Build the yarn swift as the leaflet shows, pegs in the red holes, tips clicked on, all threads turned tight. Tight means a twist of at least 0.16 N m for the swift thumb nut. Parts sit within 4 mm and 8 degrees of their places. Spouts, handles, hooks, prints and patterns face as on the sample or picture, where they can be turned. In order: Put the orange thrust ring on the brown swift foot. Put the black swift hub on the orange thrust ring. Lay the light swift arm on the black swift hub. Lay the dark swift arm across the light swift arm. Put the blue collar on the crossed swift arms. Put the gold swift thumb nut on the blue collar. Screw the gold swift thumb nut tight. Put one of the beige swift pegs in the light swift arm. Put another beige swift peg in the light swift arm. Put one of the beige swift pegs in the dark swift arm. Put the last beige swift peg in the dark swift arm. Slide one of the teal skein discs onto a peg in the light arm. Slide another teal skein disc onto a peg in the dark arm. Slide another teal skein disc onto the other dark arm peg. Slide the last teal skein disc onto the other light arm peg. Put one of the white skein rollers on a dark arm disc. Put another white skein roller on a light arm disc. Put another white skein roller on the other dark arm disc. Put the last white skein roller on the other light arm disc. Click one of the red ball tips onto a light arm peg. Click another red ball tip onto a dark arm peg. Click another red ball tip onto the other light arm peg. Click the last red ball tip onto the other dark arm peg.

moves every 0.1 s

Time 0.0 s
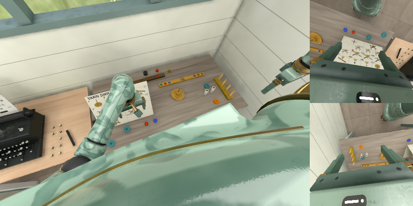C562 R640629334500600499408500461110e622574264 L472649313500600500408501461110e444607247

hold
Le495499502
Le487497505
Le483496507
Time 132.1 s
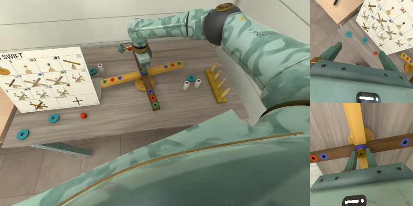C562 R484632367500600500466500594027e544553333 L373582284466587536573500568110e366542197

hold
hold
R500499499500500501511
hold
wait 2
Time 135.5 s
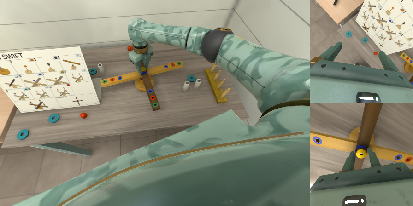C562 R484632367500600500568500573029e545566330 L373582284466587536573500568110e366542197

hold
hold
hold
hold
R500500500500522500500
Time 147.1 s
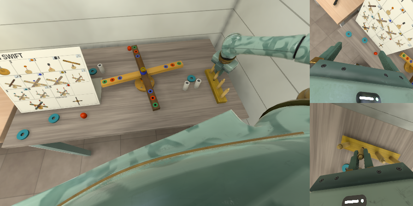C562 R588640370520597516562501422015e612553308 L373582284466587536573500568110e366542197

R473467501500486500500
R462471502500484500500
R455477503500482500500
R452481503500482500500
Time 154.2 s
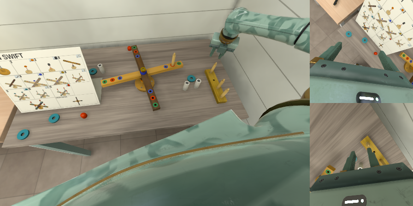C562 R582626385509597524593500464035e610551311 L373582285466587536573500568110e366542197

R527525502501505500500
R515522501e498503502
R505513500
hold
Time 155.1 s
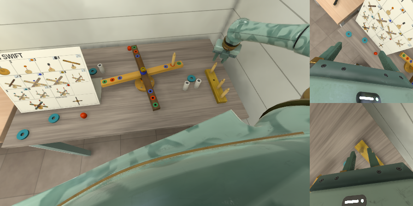C562 R588633385510597524592500461035e610552310 L373582284466587536573500568110e366542197

R497516498
R498523498
R500525499
R500523499
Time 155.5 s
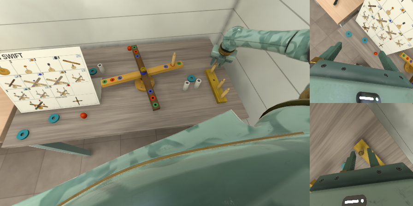C562 R588641384510597524592500460035e607556312 L373582284466587536573500568110e366542197

R500517500
R500509500
R500502500500500500500
hold
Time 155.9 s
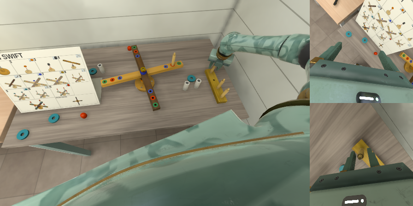C562 R587647384510597524592500461035e606558313 L373582284466587536573500568110e366542197

R500499499500500500465
hold
hold
hold
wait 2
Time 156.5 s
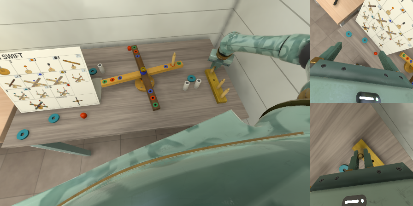C562 R588647384510597524592500461015e606558313 L373582284466587536573500568110e366542197

R500487500
R497475499500499500500
R486468492500496500500
R472470484500492500500
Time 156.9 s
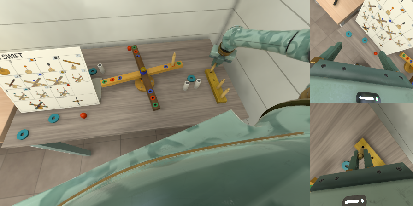C562 R585639383510597524593500463015e609554311 L373582284466587536573500568110e366542197

R461475480500490500500
R456481477499489500500
R454485476499489500500
R453487475499490500500
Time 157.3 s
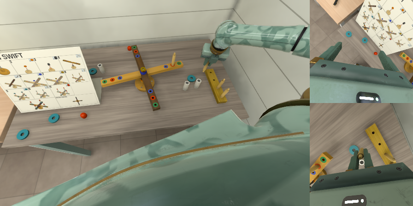C562 R567629374506596526597500478015e610551310 L373582284466587536573500568110e366542197

R452489475499490500500
R452489476500489500500
R452490477500489500500
R451490478499490501500e482503515
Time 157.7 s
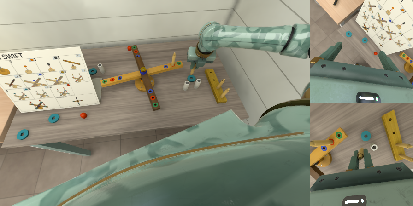C562 R547625364502596526600499493015e606553314 L373582284466587536573500568110e366542197

R450490479499490501500e477503518
R450489481500490500500
R449490483500489500500
R449490486500489500500
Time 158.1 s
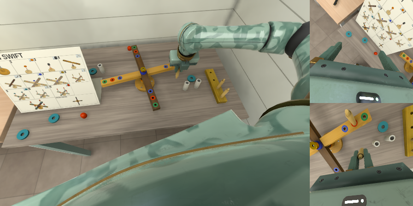C562 R525620356498597526600500509015e595555322 L373582284466587536573500568110e366542197

R448490487500490500500
R448489489500490500500
R448489491500490501500
R448489494500489501500
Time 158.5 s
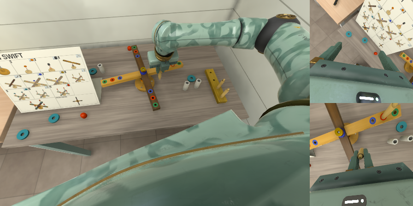C562 R505617351495597525598499522015e578557330 L373582284466587536573500568110e366542197

R447490495500489501500
R447490497500490501500
R447490498500490500500
R447491499500489500500
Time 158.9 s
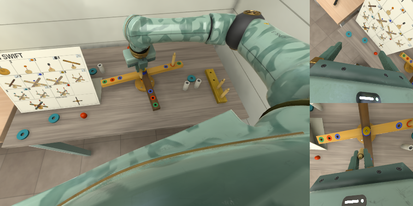C562 R480612350491597523592500538015e557557333 L373582284466587536573500568110e366542197

R446493498501489501500
R447497499501490501500
R449503500501490501500
R453510499500491501500
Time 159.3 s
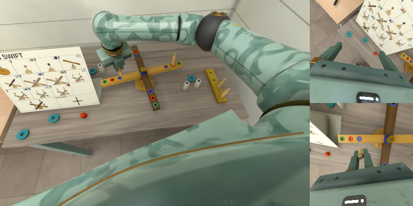C562 R456611349487597522585499553015e536557331 L373582284466587536573500568110e366542197

R467517499500492501500
R482520500501494501500
R494514501501497501500
hold
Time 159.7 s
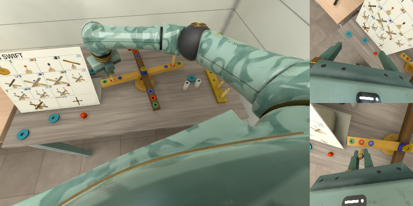C562 R447618349485597521580500560015e527561327 L373582284466587536573500568110e366542197

hold
hold
R496501507
R492502514
